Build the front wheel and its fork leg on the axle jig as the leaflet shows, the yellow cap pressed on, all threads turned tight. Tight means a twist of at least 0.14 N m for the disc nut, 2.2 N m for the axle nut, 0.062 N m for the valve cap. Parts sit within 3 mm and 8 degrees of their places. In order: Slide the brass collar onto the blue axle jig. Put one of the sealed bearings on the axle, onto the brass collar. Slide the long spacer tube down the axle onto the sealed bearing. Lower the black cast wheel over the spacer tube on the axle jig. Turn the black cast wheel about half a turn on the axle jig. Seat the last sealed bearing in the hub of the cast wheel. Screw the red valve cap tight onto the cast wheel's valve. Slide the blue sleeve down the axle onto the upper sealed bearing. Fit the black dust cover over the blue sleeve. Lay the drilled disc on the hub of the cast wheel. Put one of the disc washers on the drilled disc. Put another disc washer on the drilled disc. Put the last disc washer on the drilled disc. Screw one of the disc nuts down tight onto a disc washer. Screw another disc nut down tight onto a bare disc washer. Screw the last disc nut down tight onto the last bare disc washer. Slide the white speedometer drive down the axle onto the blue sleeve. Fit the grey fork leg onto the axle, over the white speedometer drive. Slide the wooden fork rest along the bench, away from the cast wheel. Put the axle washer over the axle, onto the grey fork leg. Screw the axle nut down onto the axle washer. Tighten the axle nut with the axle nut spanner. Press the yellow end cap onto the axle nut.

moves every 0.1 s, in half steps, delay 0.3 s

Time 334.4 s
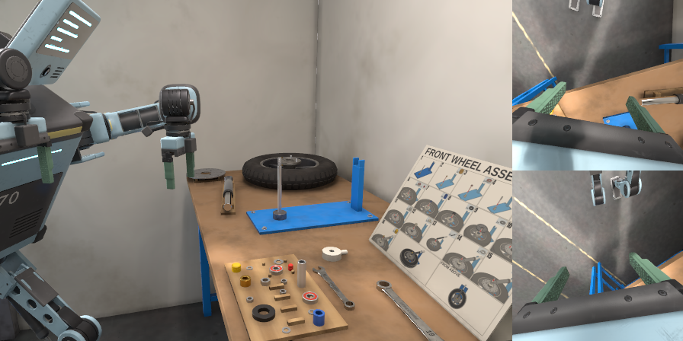C514 R390551417500600500527500596110e364511345 L446570497501600500527500596110e432528573

hold
R500496500e512512501 L500494500e502506499
R500482500e528526501 L500482500e504514495
R500468500e535526506 L500468500e505508493
R500456500499500498500e535518511 L500454500e504500491
R498452501e533510514 L500450500501500497500e503494489
R500460500e523500513 L500460500e501488493
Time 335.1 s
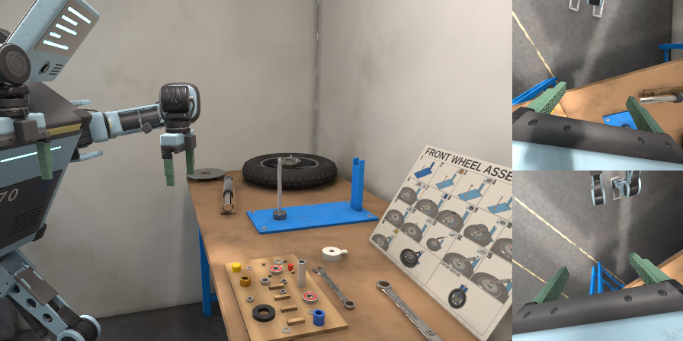C514 R390547417500600500527500596110e367514345 L446567497501600500527500596110e432529572

R500464500e515494510 L500466500500500500500e497482495
R500460500e513488511 L501460502e497480495
R500458500e511484512 L501456502e498478492
R500462500e505478509 L500460500e498480492
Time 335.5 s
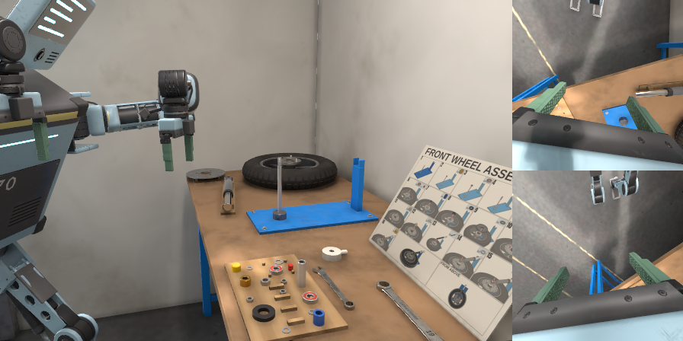C514 R389538417501600500527500596110e374516347 L446557497502600500527500596110e433528570

R500466500e497472504 L499466498e498482492
R500470500e494470501 L500472500e497488490
R502480499e490476498 L500484500501500502500e494496492
R502496499501502502500e492488498 L500498500e494504494
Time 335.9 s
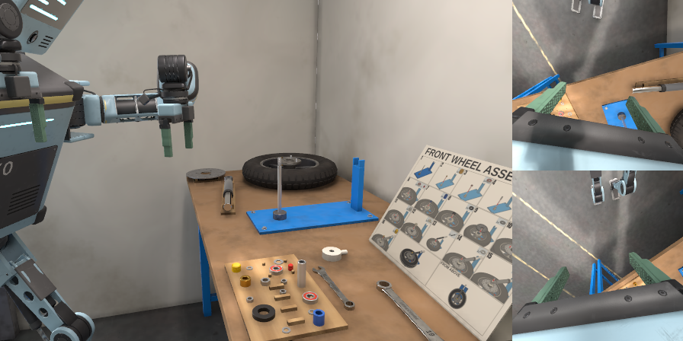C514 R389529417501600500527500596110e376512350 L446548497502600500527500596110e433523569

Le498508496
hold
hold
hold
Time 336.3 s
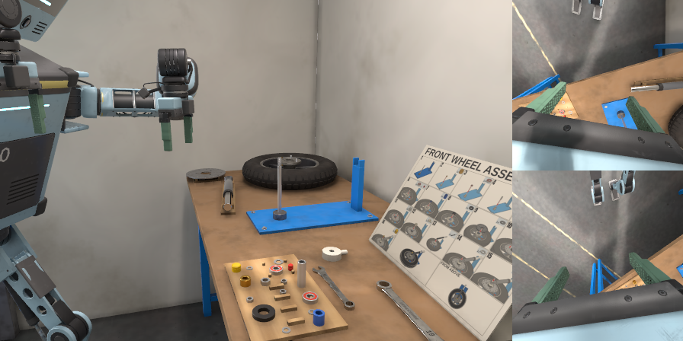C514 R390526417500600500528500596110e374507350 L446546497501600500527500596110e432521567

R500498500 B501500501
B508500508
B519501520
B531501533
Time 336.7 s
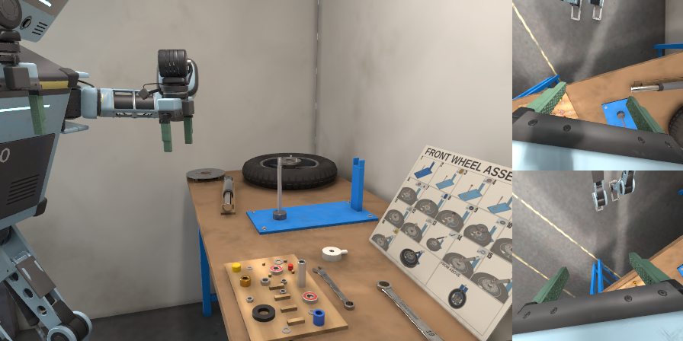C514 R390526417500600500527500596110e374507350 L446546497501600500527500596110e432522567

B541502545
B550503554
B557504561
B561504566
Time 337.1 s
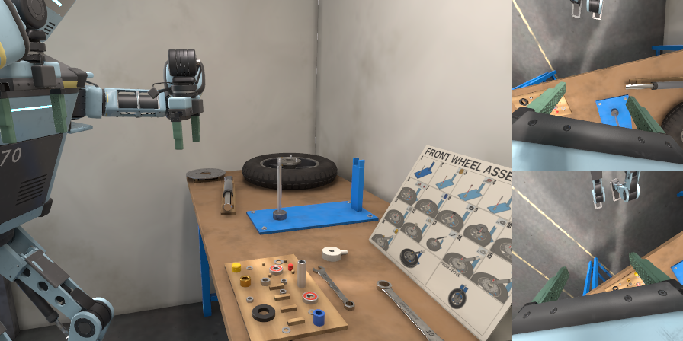C514 R403526420501600500520500598110e388507351 L454545504501600500520500598110e434522571

B563505568
B564505568
B561505566
B557504561
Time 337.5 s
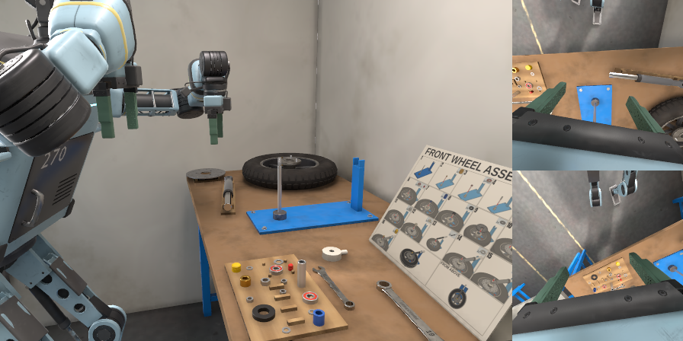C514 R439526432500600500501500600110e435507361 L472545525501600500501500600110e439522586

B550503554
B541502545
B532502535
B521501523
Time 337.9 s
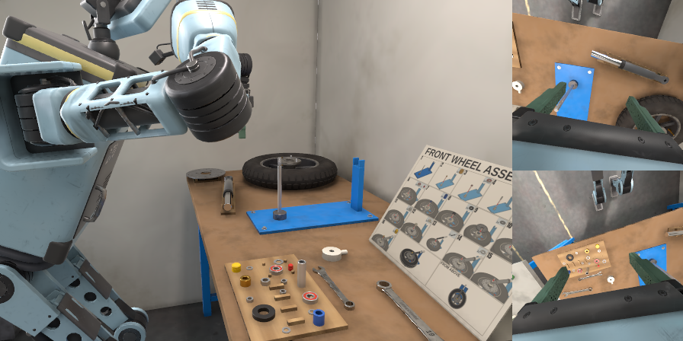C514 R473526452500600500481500598110e483507382 L487546549501600500481500598110e442522603

B509500510
hold
hold
hold
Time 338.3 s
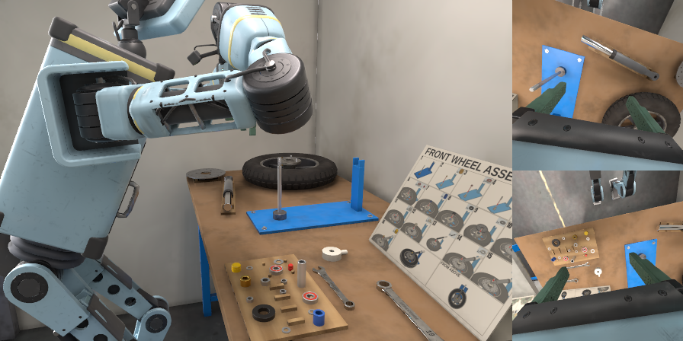C514 R487526464500600500472500596110e508507397 L492546562500600500472500596110e442522613

hold
hold
hold
hold
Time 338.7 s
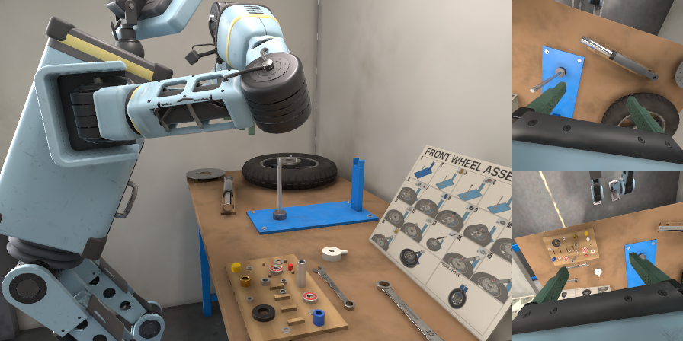C514 R486526463500600500472500596110e508507398 L491545561501600500472500596110e442522613

hold
R498502501501500502500
R494504501501500506500
R487504500503502510500e497502490
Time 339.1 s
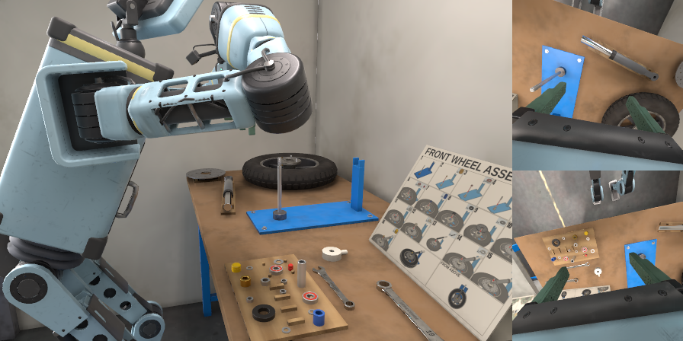C514 R486526463500600500472500596110e508507398 L491545561501600500472500596110e442522613

R480506501505504513500e494500485
R472508503506504520500e493502483
R469508505507506526500e492506481
R463506506509508529500e492512477
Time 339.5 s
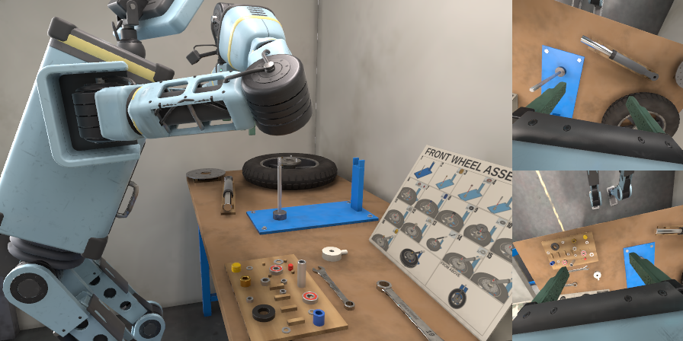C514 R484526463495600502473497596110e508508397 L491545561501600500472500596110e442522613

R456502507509510534500e490510473
R453500509509512538500e488510470
R450492513512516544500e485510467
R449484516512520548500e483512464
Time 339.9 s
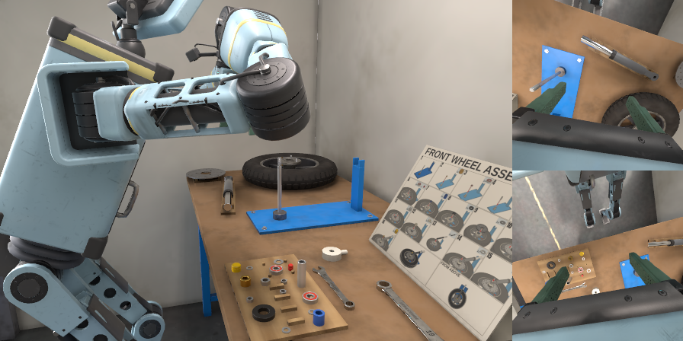C514 R476528464475596508480487597110e507509392 L491546561501600500472500596110e442522613

R453476518511524551500e481512460
R458466523513528554500e477512458
R464456526513532559500e475514457
R476446531512538561500e472512460
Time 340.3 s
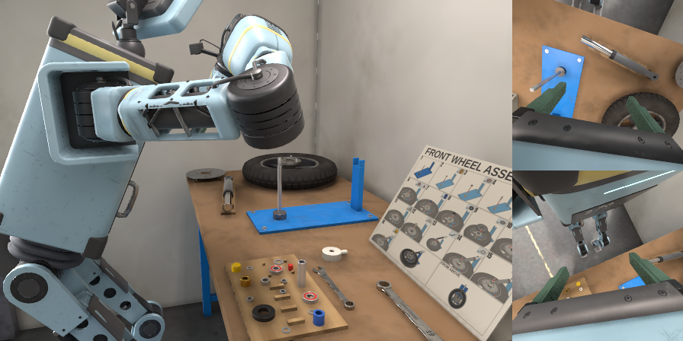C514 R465525467446582521500475597110e504511386 L491545561501600500472500596110e442522613

R493438533511542567500e469512460
R512434535510546570500e465512455
R532434535506550571500e464510458
R555436532504552575500e462510459
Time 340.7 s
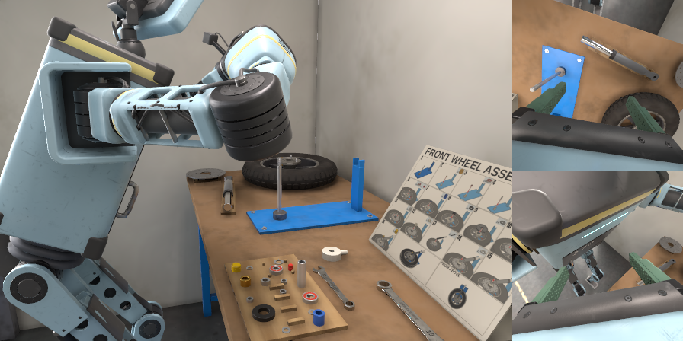C514 R459515473425548544537476590110e498513377 L491545561501600500472500596110e442522613

R579446528501556579500e458510455
R600460522499558582500e455508454
R617478510495560584500e453508459
R628500498492558586500e452506462
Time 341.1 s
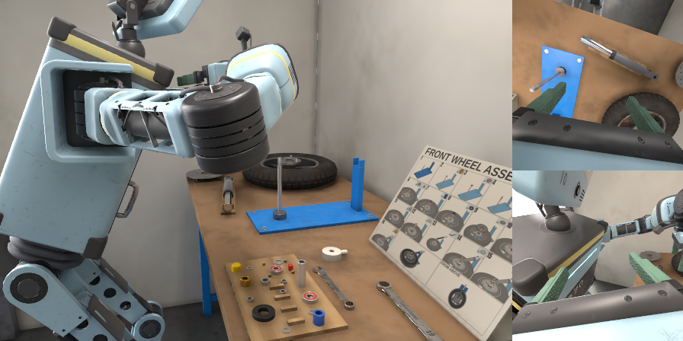C514 R468500481433504574574506567110e491516367 L491545561501600500472500596110e442522613

R630524485490556587500e454504465
R626550473488554588500e454504468
R614572462488550588500e454502470
R599590452487548586500e455500474
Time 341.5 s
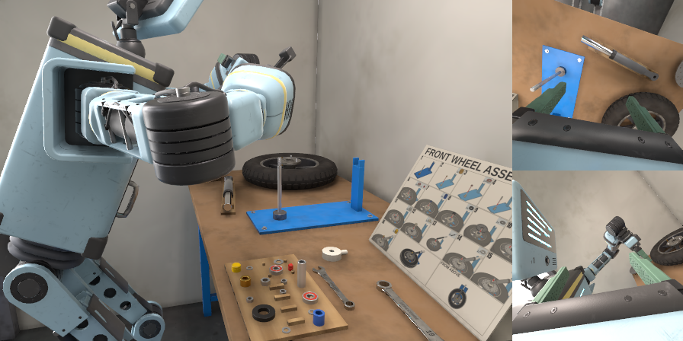C514 R494498482479480596574561529110e481517358 L491545561501600500472500596110e442522613

R582608445485544587500e456502473
R560614438486540584500
R539622434485540583500
R516622432484536581500
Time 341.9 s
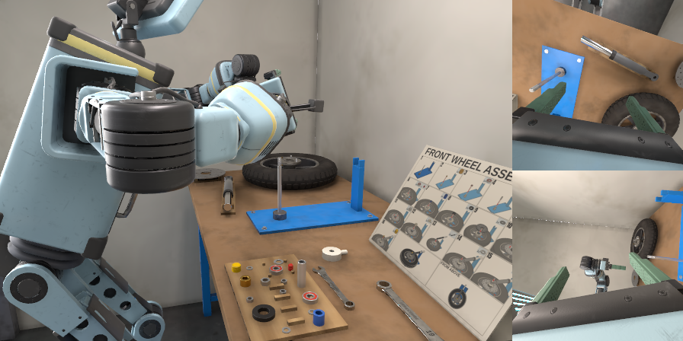C514 R518516473526493596523597500110e471518352 L491545561501600500472500596110e442522613

R494622433485532578500
R477616435487528573500
R464606440488526570500
R452594444488524567500
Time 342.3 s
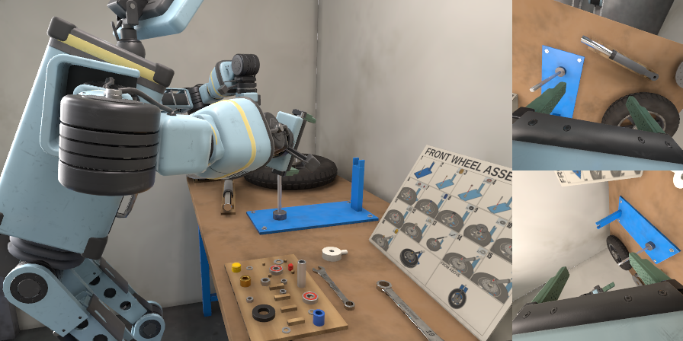C514 R525543459546529584460591491110e462517347 L491545561501600500472500596110e442522613

R444582450490522562500
R438570456492518557500e470500491
R435556462493516551500e474502494
R438544469493514547500e477498494
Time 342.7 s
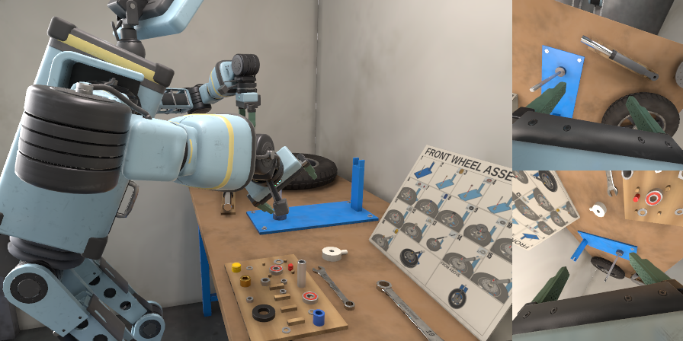C514 R516565446538559571418557496110e454515344 L491545561501600500472500596110e442522613

R446534475494510540500
R450530479496508534500
R458518484497506529500
R465514489498504522500
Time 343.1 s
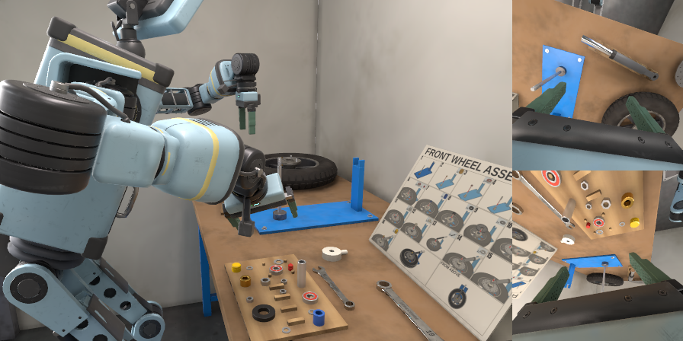C514 R502577438520574564403522505110e448514343 L491545561501600500472500596110e442522613

R476510493499504514500
R486506494498502510500
hold
R500500500
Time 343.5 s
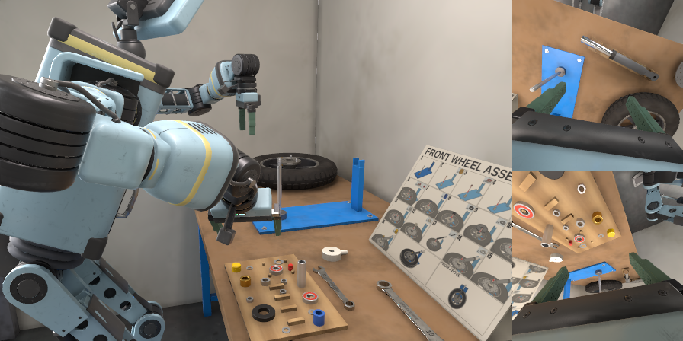C514 R494581434508578562400503509110e445513342 L491545561501600500472500596110e442522613

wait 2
R500500500500500500493 L500496500501504497500
R500508500500498500460 L498492501502512495500e490480507
R500534500500494500500 L496494502502528487500e473464521
R500562500500492500460 L496500502502544478500e457462530
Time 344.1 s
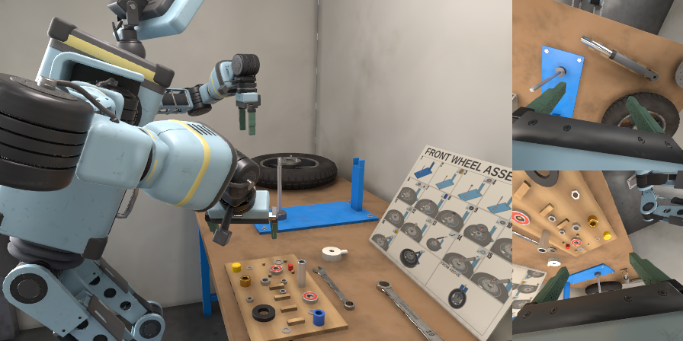C514 R492582434506579561400500509110e444513342 L491545561501600500472500596110e442522613

R499580498500492500461 L495508503498556471500
R499582498500492500470 L494514501496564468500e436510534
R498564501500494500500 L491520500494568467500e426520535
R500538500 L490516498489568467500e418524533
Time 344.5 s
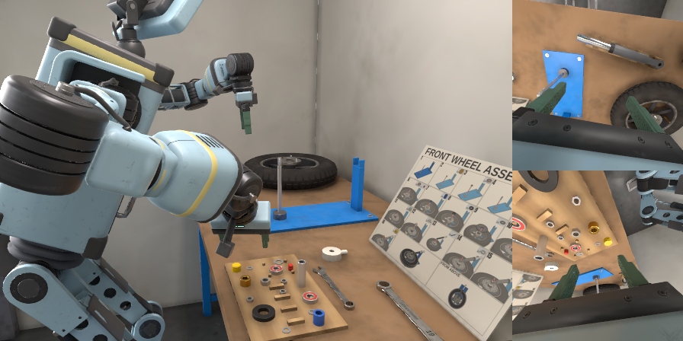C514 R492589434503579561400500505064e449514343 L491545562511599501492500600110e437517616

R499516498 L488514495485566472500e416522529
L488514495484560474500
L491510496488544482500
L494506497492528489500
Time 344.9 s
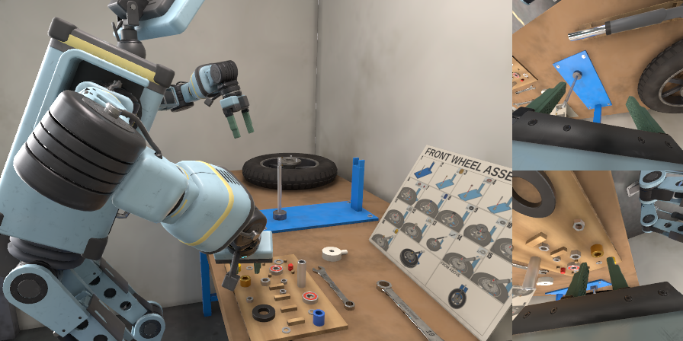C514 R492603434501579562400500501034e456519345 L489548561532594485542500591110e421520624

L499504498494514494500
L500502500497504499500
hold
hold
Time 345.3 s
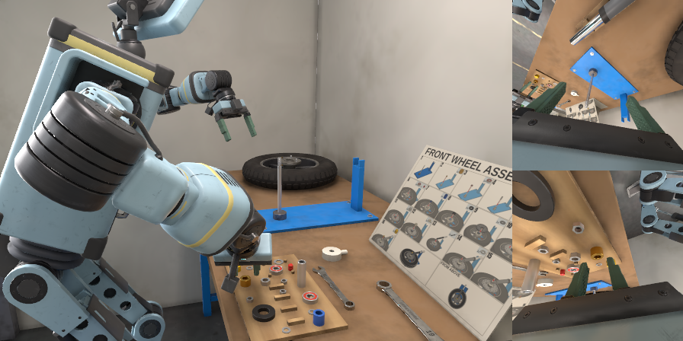C514 R492603434501579562400500501034e456519345 L487550560536586465570499571110e408523627

R498506501500498500500 L500500500500500500500
R497512499
R497518499499498503500
R497522499
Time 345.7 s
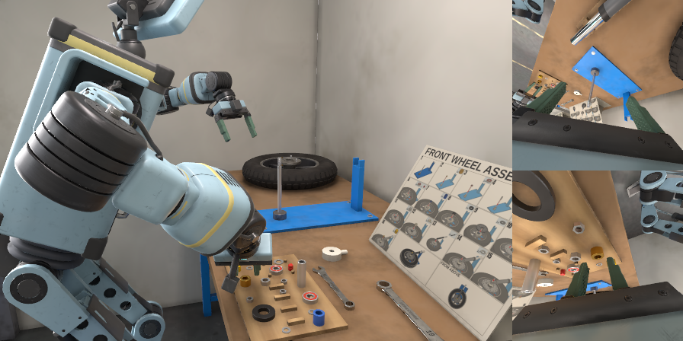C514 R492603434501579562400500501034e456519345 L487551560536586463572500570110e407523627

R498518501
R500510500
R500504500
hold
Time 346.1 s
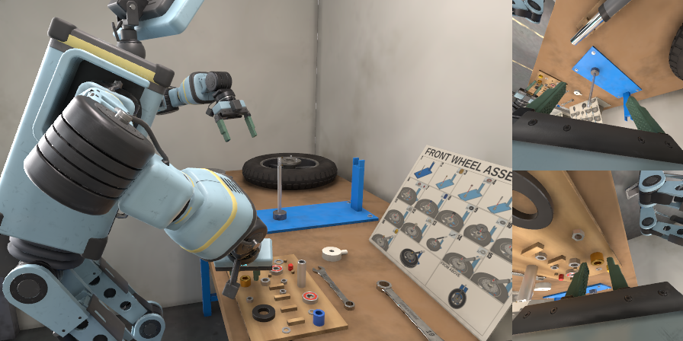C514 R492607434499579562400499500034e458520346 L487551560536585463572500570110e407523627

hold
R500500500500500500496
hold
R500500500500500500496
hold
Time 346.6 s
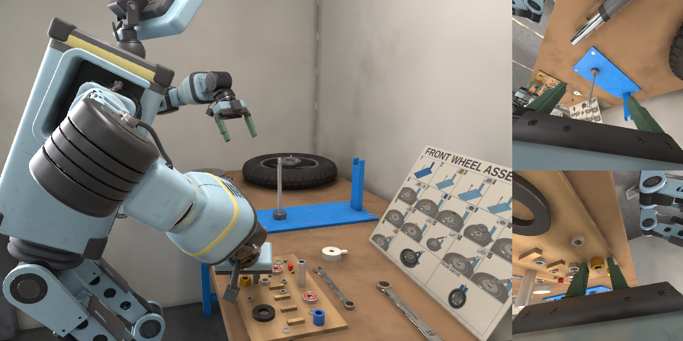C514 R492608434499579561400499500034e458521346 L487551560536586463572500570110e407523627

R500500500500500500496
hold
R500500500500500500496
hold
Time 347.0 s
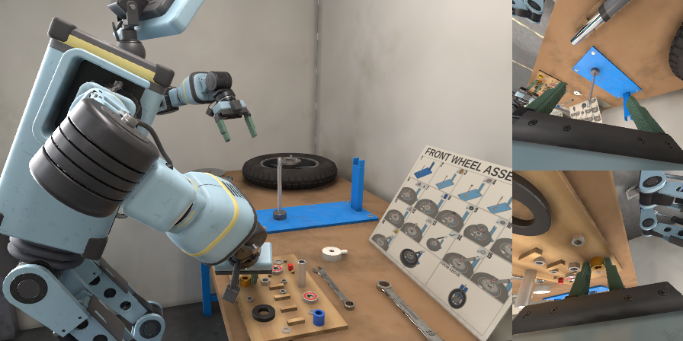C514 R492608434499579561400499500026e458521346 L487551560536585463572500570110e407523627

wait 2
R501490506
R504478516
R511464537
R517454561
R521450577
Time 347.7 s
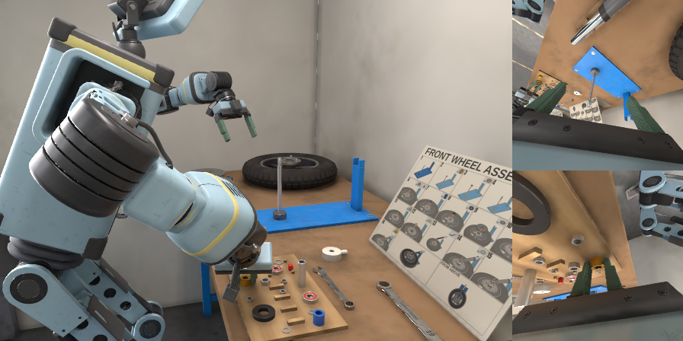C514 R492607434499579561400499500023e458520346 L487551560536586463572500570110e407523627

R523448585502500499500e565510533
R525450589e573506538
R525450589e575510546
R523450590
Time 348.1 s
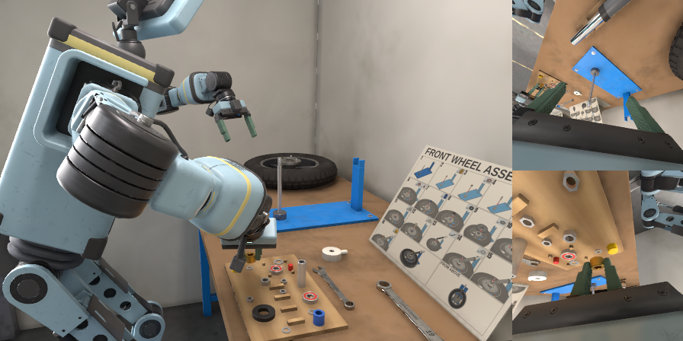C514 R495598446499579561400499500023e465523349 L487551560536586463572500570110e407523627

R525448589
R526450586
R524450587
R525448589
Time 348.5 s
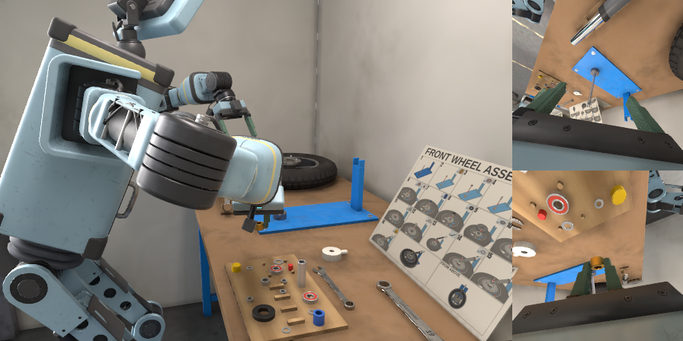C514 R500587466499579561400500500023e481524359 L487551560536586463572500570110e407523627

R525450589e559482577
R524450587503500501500e552478581
R524450587
R526450586
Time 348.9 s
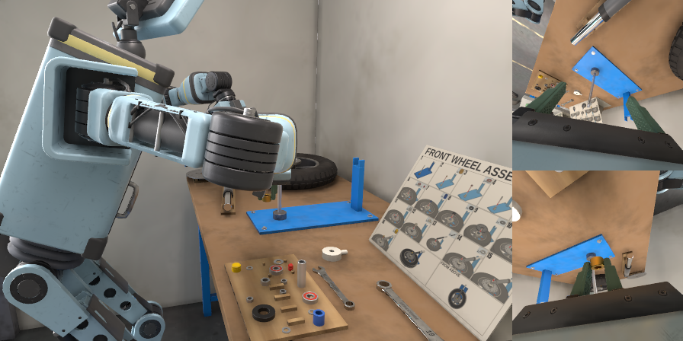C514 R505576485500579561400500500023e497524375 L487550560536586463572500570110e407523627

R524448587
R524452587
R526456586e524474587
R523470581
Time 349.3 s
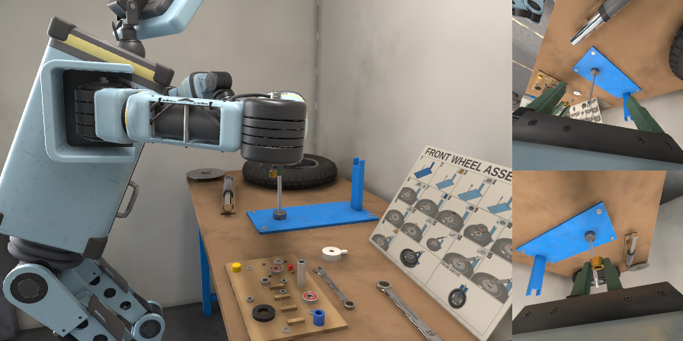C514 R510565505499579562400499500023e507520393 L487551560536586463572500570110e407523627

R519486569
R513500545
R508506523
R504506507
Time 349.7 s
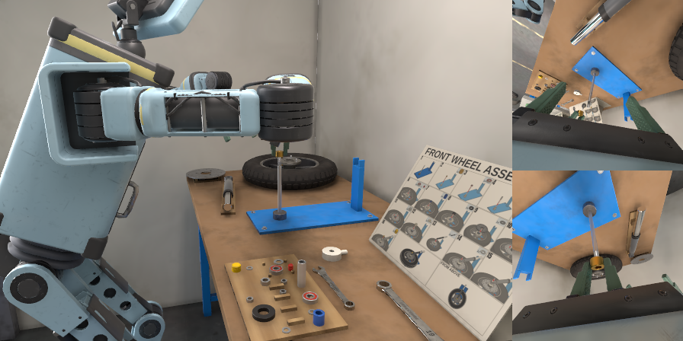C514 R515556524499579561400499500023e512515412 L487551560536586463572500570110e407523627

hold
hold
hold
R500500500
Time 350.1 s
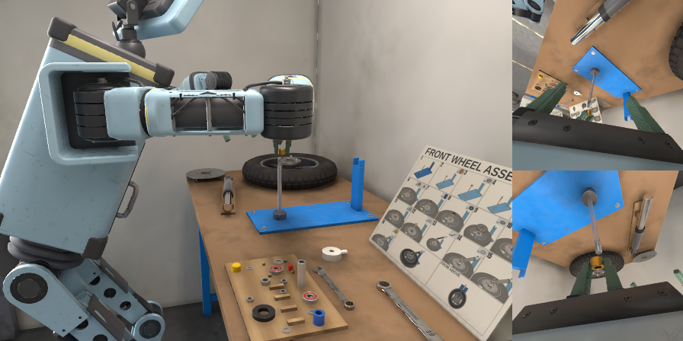C514 R517556530500579562400500500023e513516419 L487551560536586463572500570110e407523627

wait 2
R498502501
R496504500
R493506499497500499500
R493508499
R493510499
R496516500
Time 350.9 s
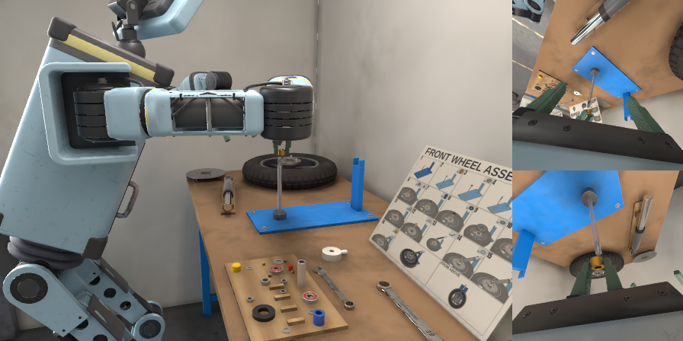C514 R517557530500579562400500500023e513516419 L487551560536585463572500570110e407523627

R500528500
R500540500
R500552500e498522501
R500560500e498524501
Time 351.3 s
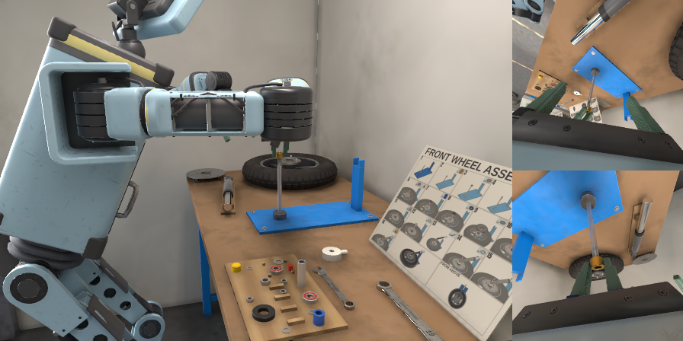C514 R516559530500579561400500500023e513517419 L487551560536585463572500570110e407523627

R500566500
R498568501
R500564500
R500566500
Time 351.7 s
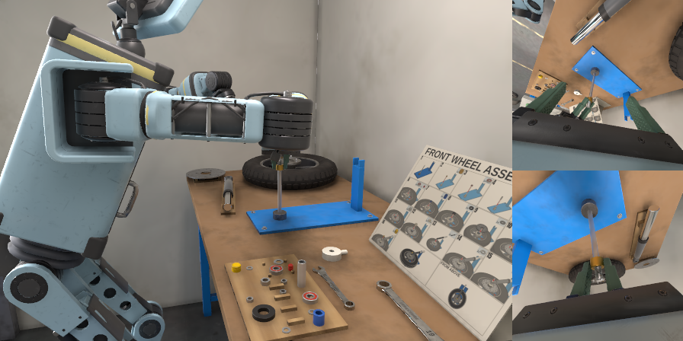C514 R516570530500579561400500500023e513522419 L487550560536585463572500570110e407523627

R500566500
R500564500e494528506
R500562500e495526507
R499556498
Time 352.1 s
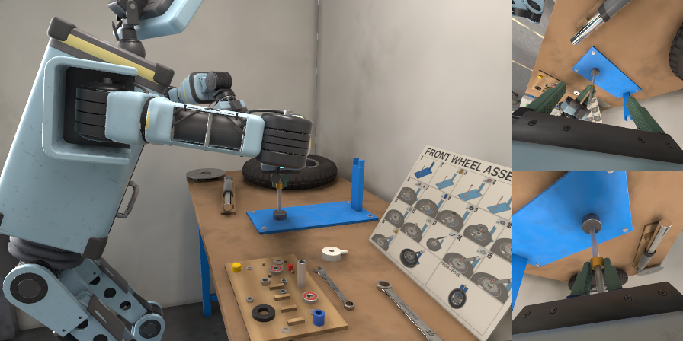C514 R516585530500579561400500500023e512531420 L487550560536586463572500570110e407523627

R499542498
R500528500
R500518500
R500510500
